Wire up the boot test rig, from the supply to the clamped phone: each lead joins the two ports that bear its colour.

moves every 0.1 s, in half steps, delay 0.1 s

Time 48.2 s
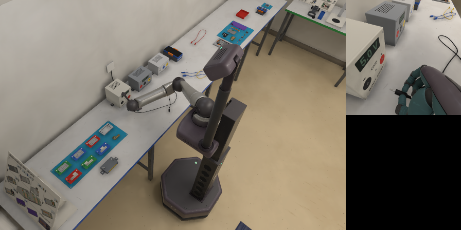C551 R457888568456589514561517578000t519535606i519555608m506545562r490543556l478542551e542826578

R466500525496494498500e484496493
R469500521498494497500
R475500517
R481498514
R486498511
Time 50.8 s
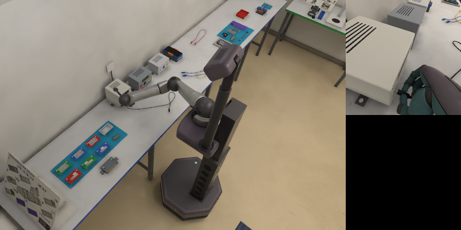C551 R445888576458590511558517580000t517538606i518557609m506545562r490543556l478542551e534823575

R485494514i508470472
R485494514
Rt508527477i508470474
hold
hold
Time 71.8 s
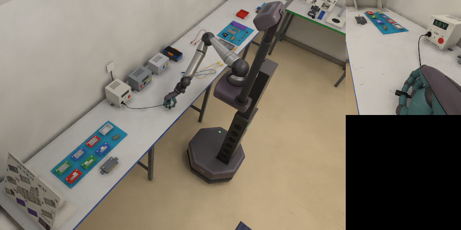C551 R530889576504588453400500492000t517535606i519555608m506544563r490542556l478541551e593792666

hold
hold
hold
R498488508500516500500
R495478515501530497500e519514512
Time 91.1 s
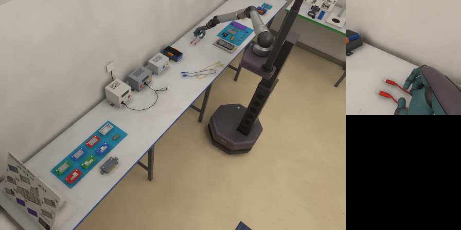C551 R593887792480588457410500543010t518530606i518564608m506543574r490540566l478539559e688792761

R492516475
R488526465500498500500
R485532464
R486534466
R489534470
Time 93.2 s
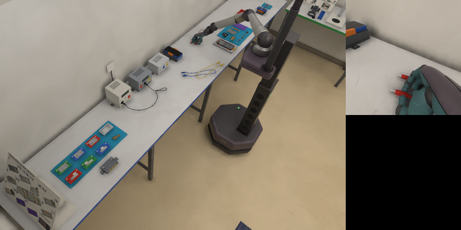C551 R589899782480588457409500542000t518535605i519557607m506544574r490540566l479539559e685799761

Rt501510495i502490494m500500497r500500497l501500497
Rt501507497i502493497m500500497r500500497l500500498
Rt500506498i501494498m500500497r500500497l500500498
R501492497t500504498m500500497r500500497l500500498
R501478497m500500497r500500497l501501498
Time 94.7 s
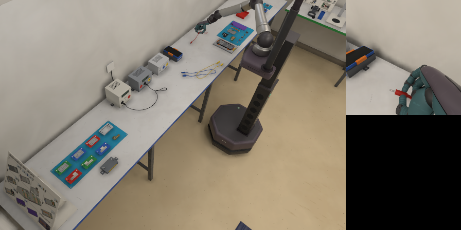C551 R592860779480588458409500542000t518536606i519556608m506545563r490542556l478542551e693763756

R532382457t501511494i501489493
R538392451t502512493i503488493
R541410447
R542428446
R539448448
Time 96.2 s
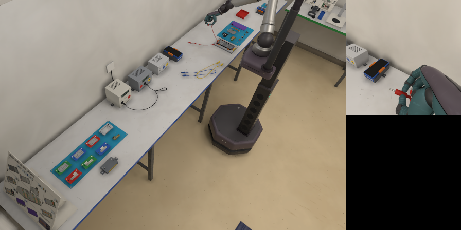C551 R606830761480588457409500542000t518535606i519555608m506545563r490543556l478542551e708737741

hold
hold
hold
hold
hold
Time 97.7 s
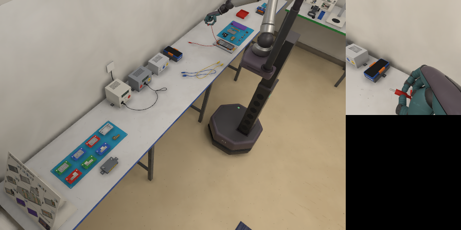C551 R605830761480588457409500542000t518535606i519555608m506545563r490543556l478542551e708737740

hold
hold
hold
hold
B500503500
B500509500
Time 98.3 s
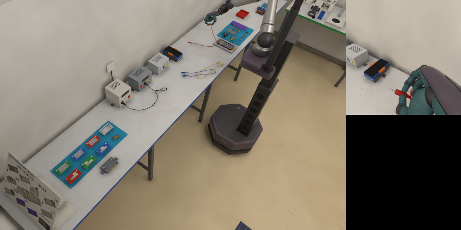C551 R605830761480588457409500542000t518535606i519555608m506545563r490543556l478542551e708737740

B501517500
B501524500
B501530500
B501537501
B501543501
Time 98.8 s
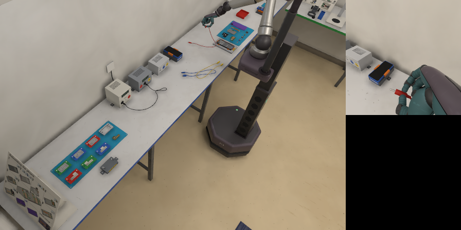C551 R597830749480588457409500542000t518535606i519555608m506545563r490543556l478542551e699737729

B502548500
B502553500
B502558501
B502562501
B502566500
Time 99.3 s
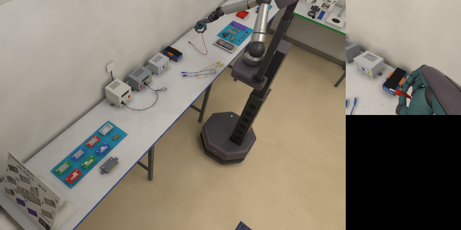C551 R579830725480588457409500542000t518535606i519555608m506545563r490543556l478542551e681737705

B502568500
B503570501
B503571501
B503572501
B502572501
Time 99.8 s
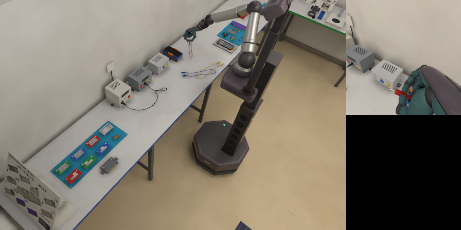C551 R555830694481588457409500541000t518535606i519555608m506545563r490543556l478542551e658737675

B502571501
B502568500
B502566500
B502563501
B502559501
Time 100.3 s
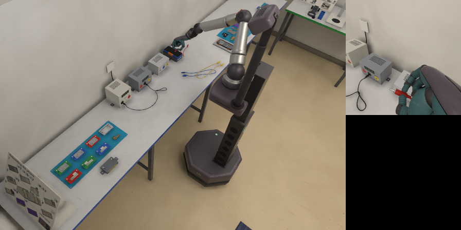C551 R533830664481588457409500541000t518535606i519555608m506545563r490543556l478542551e636737645

B502555500
B502550500
B502544501
B501538501
B501532500
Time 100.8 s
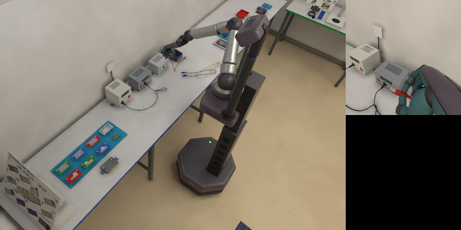C551 R517830643481588457409500541000t518535606i519555608m506545563r490543556l478542551e620737624

B501525500
B501518500
B500511500
hold
hold
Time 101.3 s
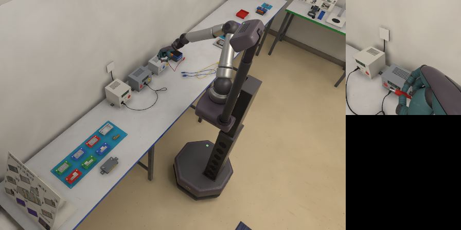C551 R512830636481588457409500541000t518535606i519555608m506545563r490543556l478542551e615737617

hold
hold
hold
hold
hold
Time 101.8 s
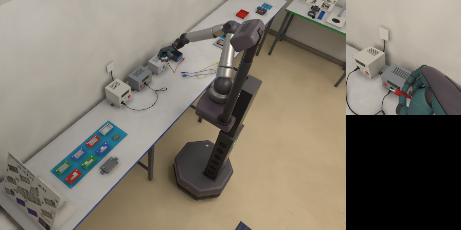C551 R512830636481588457409500541000t518535606i519555608m506545563r490543556l478542551e615737617

hold
R494496483500516500500
R487494463500530500500
R482492448500542500500
R483492445502544499500
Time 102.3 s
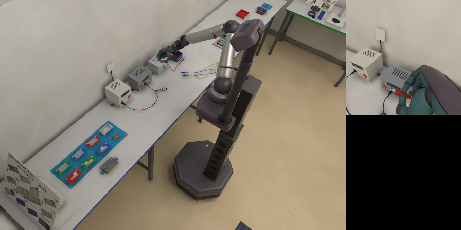C551 R510829631475588460416500554000t518535606i519555608m506545563r490543556l478542551e613732612

R483492445502546499500
R484492442502546499500
R484494439499546498500
R485494437499546498500
R484492435500544500500
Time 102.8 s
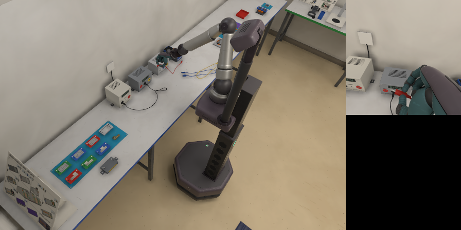C551 R505828619463588471441501581000t518535606i519555608m506545563r490543556l478542551e600719594

R486492434502544499500t501506497i501494496e428460389
R487492433502546499500e437470393
R488492430499546498500
R489494427499546498500t501507497i502493496
R490498422498544497500t501509496i502492495
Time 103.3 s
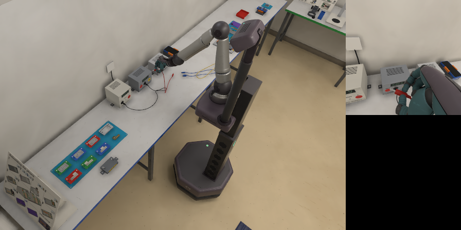C551 R501826604455588486473501596000t518535606i519555608m506545563r490543556l478542551e588713572

R492502418498544497500t501510495i502490494
R492504414496546498500t501511494i501489493
R493506411496546498500t501512493i501488492
R492510406495546496500
R495518403493544497500t502512493
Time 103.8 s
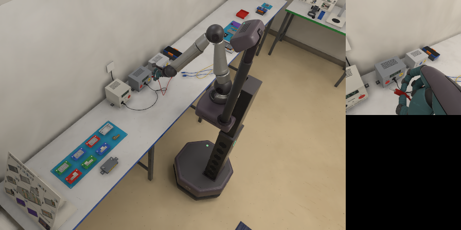C551 R498827585455589501509504600000t518536606i521555608m506545563r490543556l478542551e578714567

R494526398493544497500
R491546400493544497500
R485564406492544498500t502511494i501489493
R475590428492540498500t502507497i500493496
R469606456490536499500t501505498i500495497
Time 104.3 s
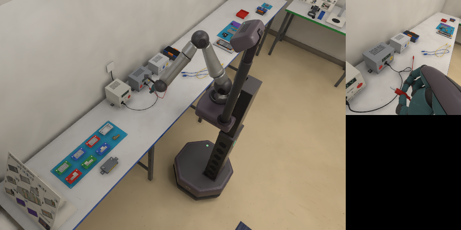C551 R495839564459590511542509590000t519536606i519555608m506545563r490543556l478542551e556726564

R462614491490530499500t501507497i501494496
R457614517488524500500t501508496i502492495
R452610536488518500500t501509495
R450608549489514502500t501511495i502490494
R449602554492508502500t501512494i501489493
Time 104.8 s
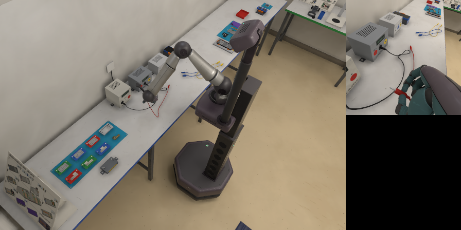C551 R484865567462592511559515580000t519536606i520555608m506545563r490543556l478542551e537747567

R448598557i502488492
R452586555
R457574552
R466558544
R476544533
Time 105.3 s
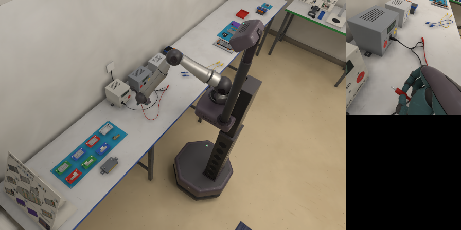C551 R473885579461592510560517579000t518536606i519555608m506545563r490543556l478542551e529765571

R487524522
Rt502508496i502492495
Rt501505498i501495497
hold
R502498499
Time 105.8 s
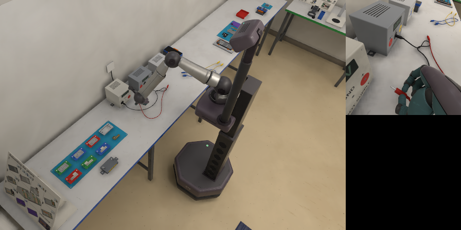C551 R471888582461592510559517579000t519536607i519556608m506545563r490543556l478542551e528768572

hold
R502498499499498498500
R503496501493492492500
R502496503487484487500
R502496503485478483500
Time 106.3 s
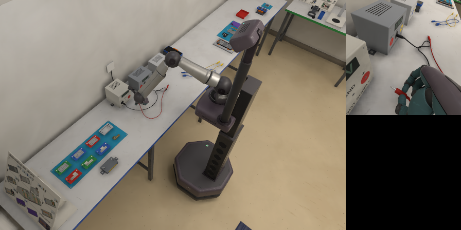C551 R471888581465593505557517581000t519535607i519556608m506545563r490543556l478542551e528768575

R502498503484478482500
R501498502490484487500
hold
hold
hold
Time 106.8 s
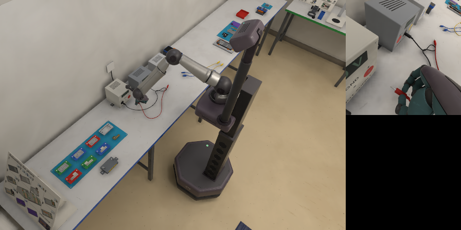C551 R471888581473596495549518585000t519535607i519556608m506545563r490543556l478542551e530768579

hold
R503498501
R504498502
R505498504
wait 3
R492498507
R482498513
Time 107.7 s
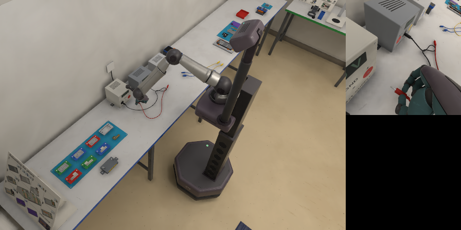C551 R471888582473596495549518585000t519535607i519556608m506545563r490543556l478542551e530768579

R473498521
R470498523
R470496523
R473496521
R478498518
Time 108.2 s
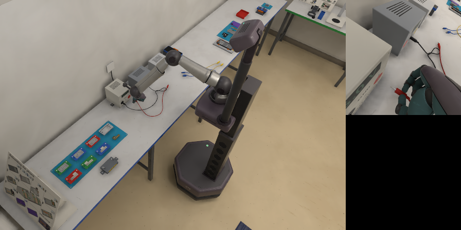C551 R465888586473596495549518585000t519535607i519556608m506545563r490543556l478542551e529773580

R483498515
R486498511
R491498508
R492498507
R494498506
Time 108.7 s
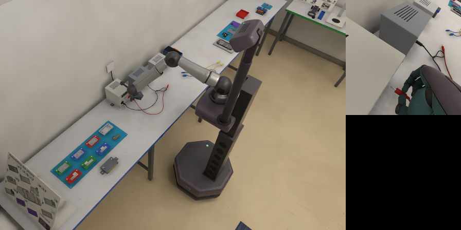C551 R461888589473596495549518585000t519535607i519556608m506545563r490543556l478542551e528775581

R494498506
R494498506
R494498506
R496498505
hold
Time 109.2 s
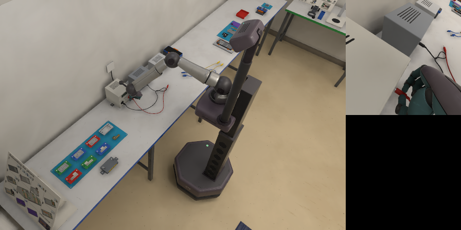C551 R459888590473596495549518585000t519535607i519556608m506545563r490543556l478542551e528777581

Rt500507496i501493496
R499498503t500508496i502492495
Rt500509495i502491494
Rt501510494i502490493
Rt501511494i502488493
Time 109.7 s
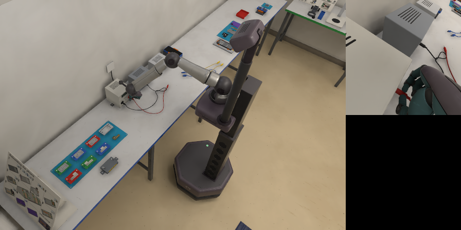C551 R459888591473596495549518585000t518536606i519556608m506545563r490543556l478542551e528777581

Rt502512494
Rt502514492i503486491r499500500
R498496504t504523484i505478482m500500501r499499501l500500501
R494496506t505529477i507473475
R491496508
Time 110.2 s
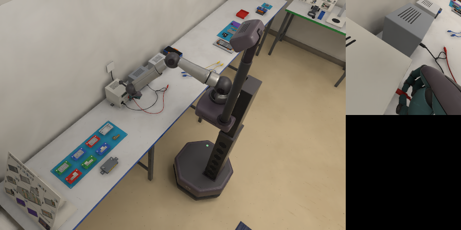C551 R459888591473596495549518585000t518536606i519556608m506545563r490543556l478542551e528777581

R489496509t505530476i507472474m500500499r500501499l500500499
R487496510t505528477
R489494509i508471474
R487494513
R485494514
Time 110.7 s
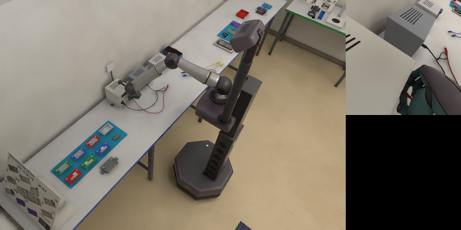C551 R457888591473596495550518585000t517539606i518557608m506545563r490543556l478542551e528779581

R482492513
R481492514
hold
hold
R487494513
